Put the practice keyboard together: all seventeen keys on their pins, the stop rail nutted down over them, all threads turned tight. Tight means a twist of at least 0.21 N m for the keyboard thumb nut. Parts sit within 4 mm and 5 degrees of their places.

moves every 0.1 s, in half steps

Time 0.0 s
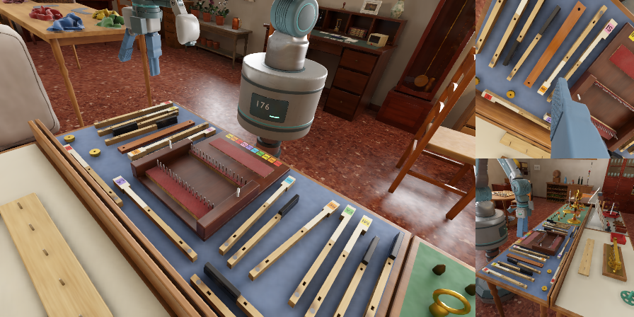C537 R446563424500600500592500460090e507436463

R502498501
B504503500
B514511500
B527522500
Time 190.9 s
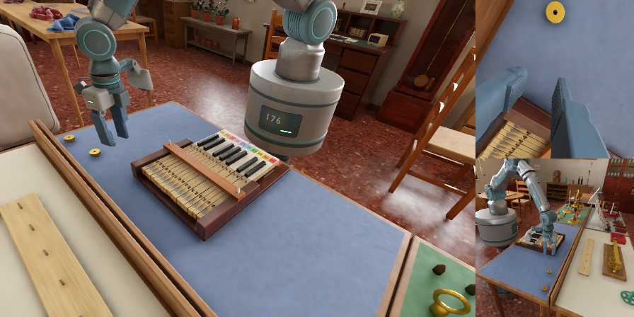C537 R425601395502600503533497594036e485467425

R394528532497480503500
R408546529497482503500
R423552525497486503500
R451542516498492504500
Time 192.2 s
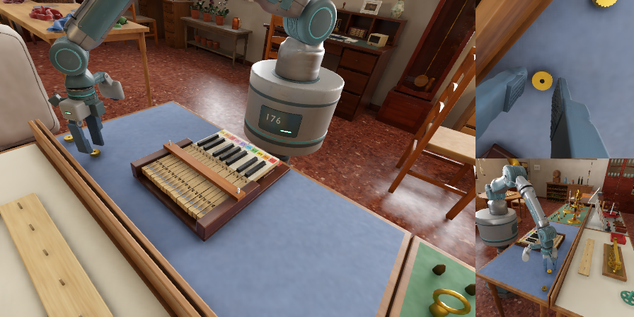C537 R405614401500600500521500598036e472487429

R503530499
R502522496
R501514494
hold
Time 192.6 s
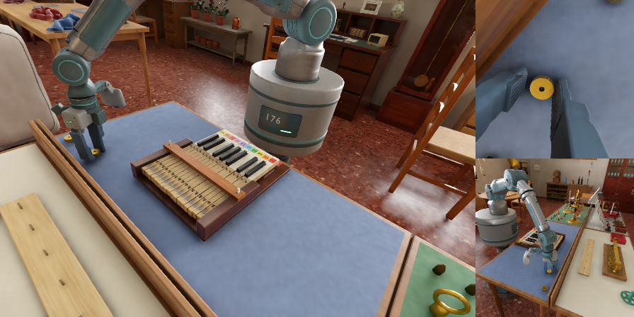C537 R405620401500600500521500598036e471491428

hold
hold
R502496501500500500464
hold
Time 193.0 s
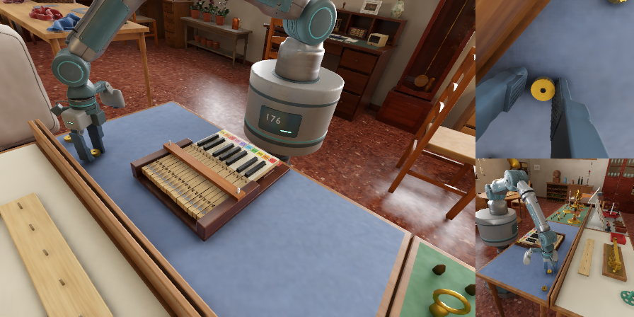C537 R404620400500600500521500598035e471492428

hold
hold
hold
hold
R504488502
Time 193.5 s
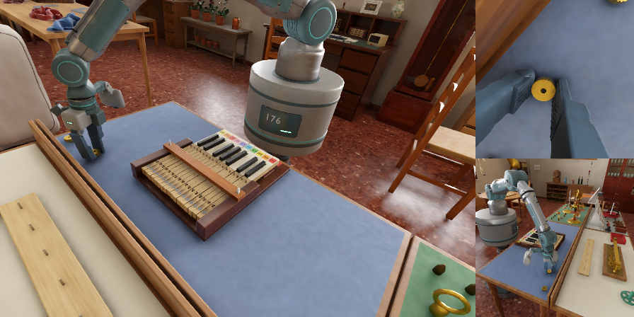C537 R404620400500600500521500598027e471492428

R506476501
R515448500500496500500
R529424500500490500500
R554408497500482500500
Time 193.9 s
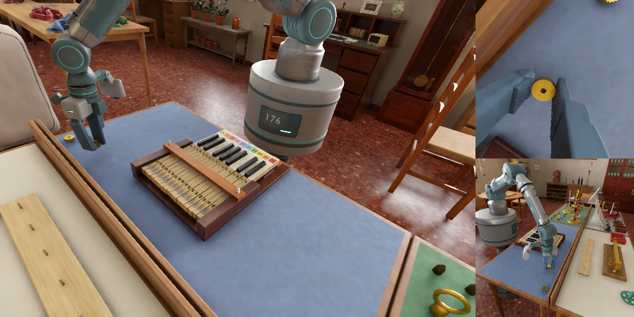C537 R408609400500600500517500599027e473484429

R578410497500476500500
R595418498500472500500
R603432500501470498500
R611454497501466498500
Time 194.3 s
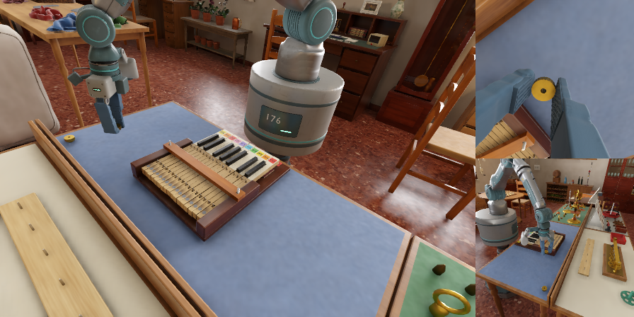C537 R424596400499600500500500600027e485463429

R618476495501462498500
R622490497501462498500
R619498498501462498500
R606510497501466498500
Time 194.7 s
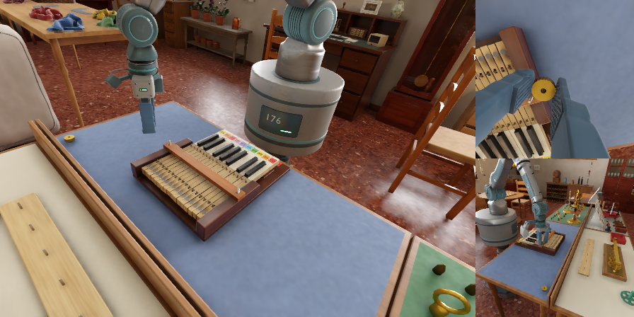C537 R450593399499600500471500596027e497452428

R587520497501472498500
R555522498500484500500
R530518500498492499500
hold
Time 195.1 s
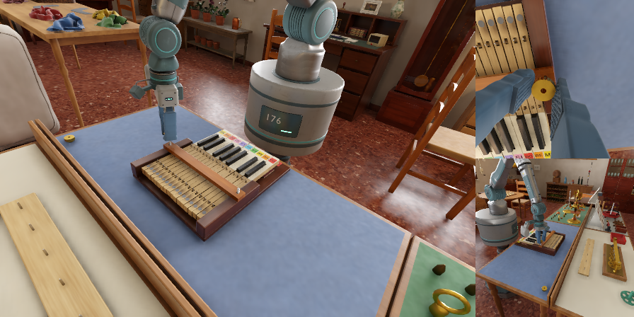C537 R460598399500600500461500592027e500450425

R504502502
R502496501500500500500
hold
hold
R501502498
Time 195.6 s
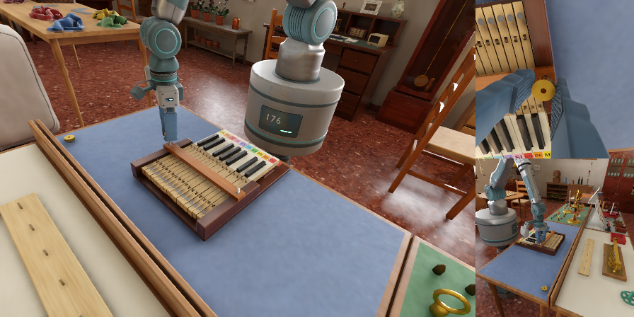C537 R460598399500600500461500592027e500451425

R501506498
R501508498
R502508501
R502510501
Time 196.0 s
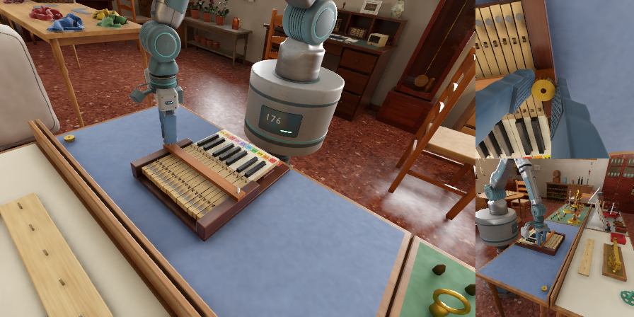C537 R459600398500600500461500592027e499452425

R504512502
R502512501
R502510501
hold
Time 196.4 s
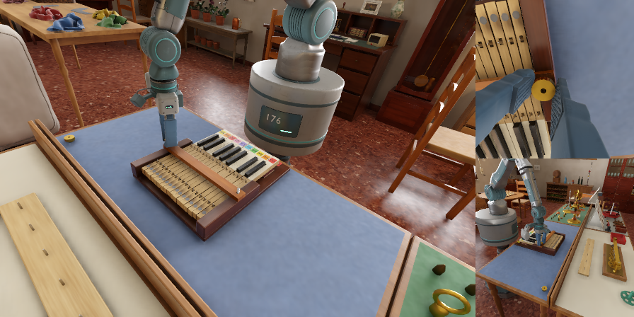C537 R459602398500600500461500592027e497454424

hold
R505500502500526500500
R507498503500558500500
R512498503500592500500
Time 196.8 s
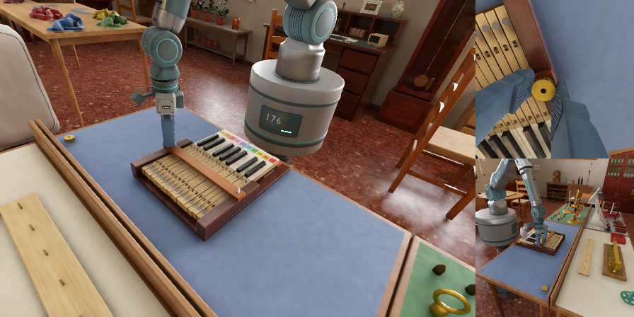C537 R460602398500600500485500599027e498454424

R514498502500612500500
R516498498500624500500
R515498496498626499500
R514498493498628499500
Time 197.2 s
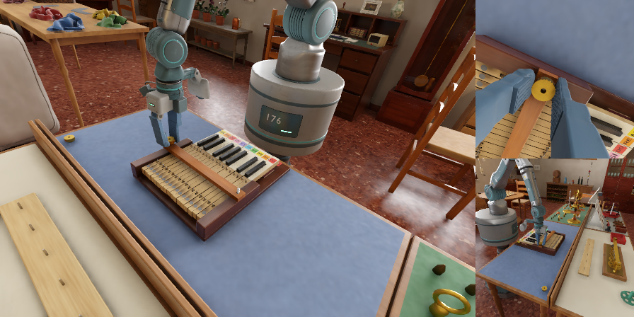C537 R463602398500600501564500577027e499453423

R511498490498628499500
R509498489498628499500
R506498487497626501500
R504498486497626501500
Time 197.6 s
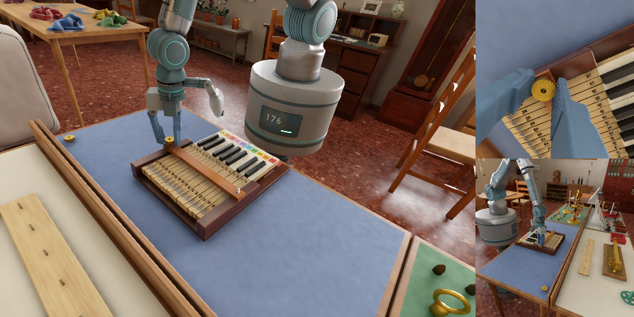C537 R464602395500600501600500499027e500453421

R499498487497628501500
R497498488497628501500
R494498489497628501500
R491498491497626501500
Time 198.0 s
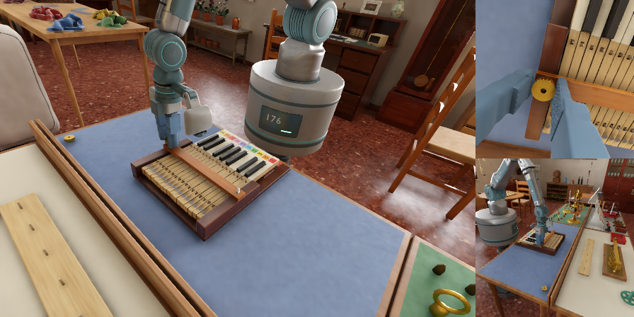C537 R463602393501600501562500422027e500454420

R489498495497626501500
R488498497499626502500
R487498501499628502500
R488498503499628502500
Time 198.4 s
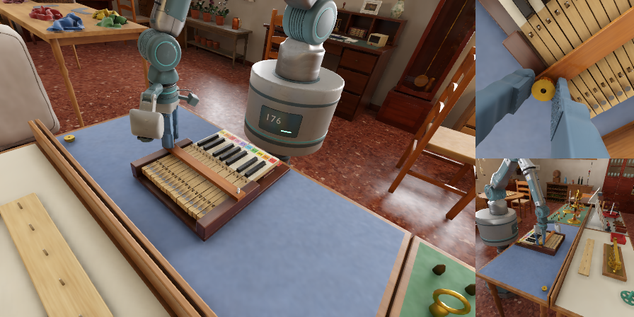C537 R461602392501600500479500402027e499455420

R488498508499628502500
R490498509499626502500
R493498512499626502500
R494498513501626503500
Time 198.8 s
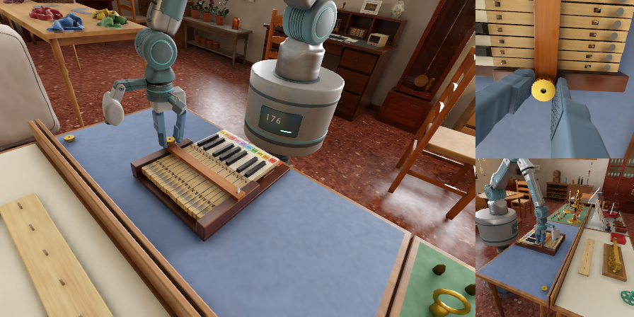C537 R458603393501600499411500454027e497455421

R497500516502626501500
R500500515500626500500
R503500517500624500500
R505498513502608501500
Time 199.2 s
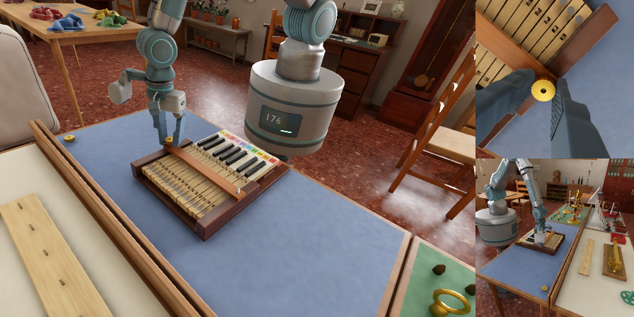C537 R458603396500600499407500537027e497455423

R507498510502586501500
R506498507500556500500
R505500504500532500510
R504500502500514500509
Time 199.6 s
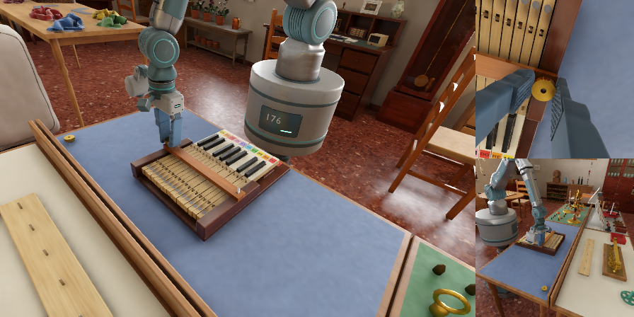C537 R458603397500600500425500567027e497454423

R504500502
hold
R502496501500496500500
R499496502500482500500
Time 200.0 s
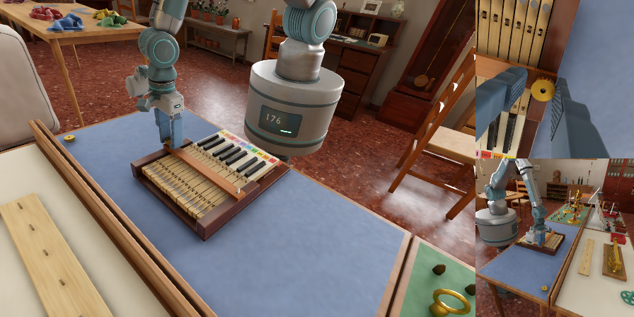C537 R458603397500600500426500567036e497454423

R495494502500460500500
R493496497500424500500
R494496489502392501500
R499498482502374501500
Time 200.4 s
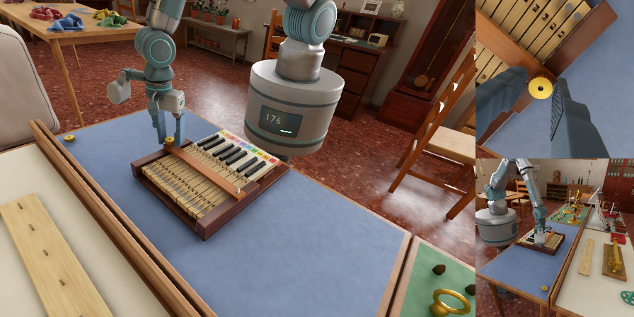C537 R457603397500600500404500527036e496455423

R502496481499372502500
R505496483500372500500
R509496484500372500500
R515498485500370500500
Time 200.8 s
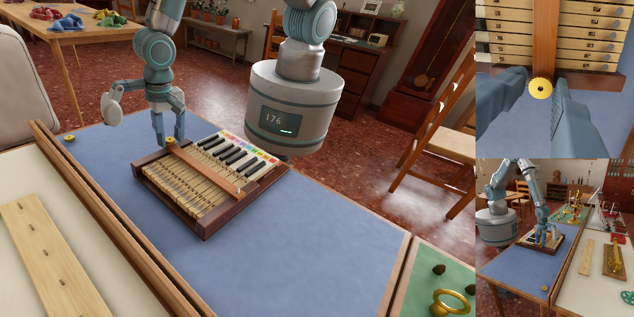C537 R458602392500600500426500433036e497456421

R518498488500370500500
R520498494500372500500
R521498496500372500500
R522498501500372500500
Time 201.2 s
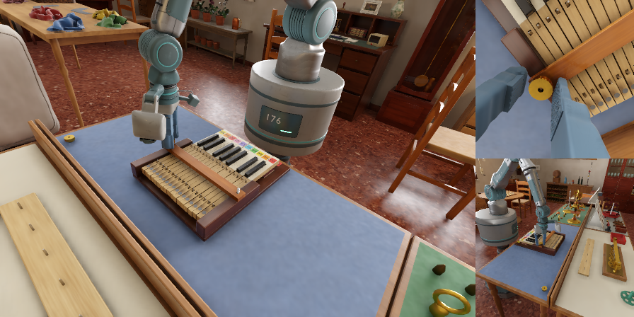C537 R461603391500600500506500400036e499455419

R520496504500372500500
R519496511500372500500
R516498514500372500500
R514498517501370498500
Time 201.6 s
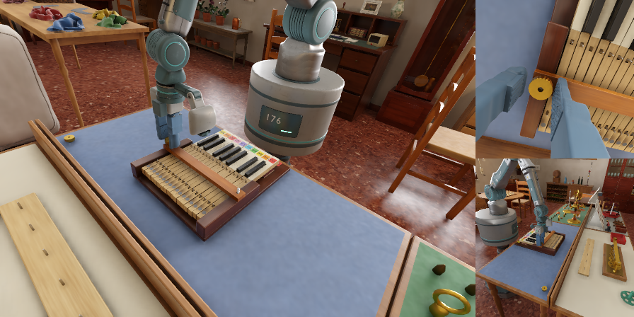C537 R465603393499600500581500442036e500453420

R512498518503370499500
R507496518502372501500
R502498521500372500500
R497498521500372500500
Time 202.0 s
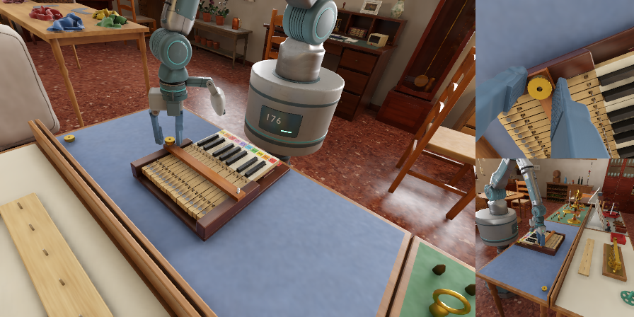C537 R465602396500600500599500516036e500452422

R492498518500372500500
R489496515502370501500
R488496512502374501500
R487498510501388503500
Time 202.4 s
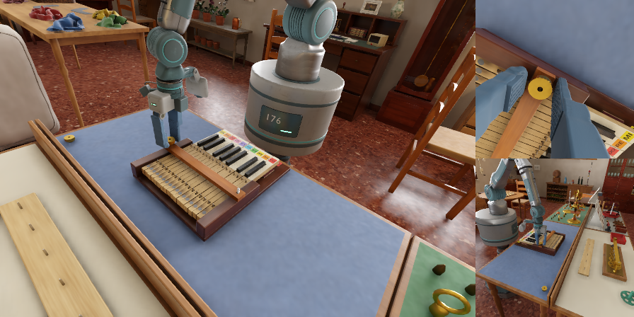C537 R463602399500600500541500591036e499453424

R489498506499408502500
R492498499500432500500
R496496494502452501500
R499498493502474501500
